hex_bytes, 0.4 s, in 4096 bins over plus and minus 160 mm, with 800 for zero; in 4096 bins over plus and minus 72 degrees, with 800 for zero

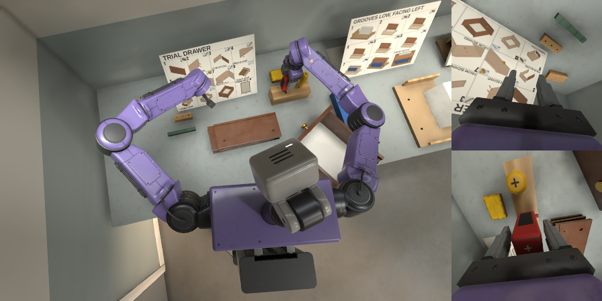R 265 1006 578, 1 100 1, 23 1 -97, 66. L -152 969 501, -21 93 32, -83 0 -56, 44. Base. Camera 2008, -1 97 24, 100 1 0

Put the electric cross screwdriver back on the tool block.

8017FC70C8008008004BC800800800800800800895800800800
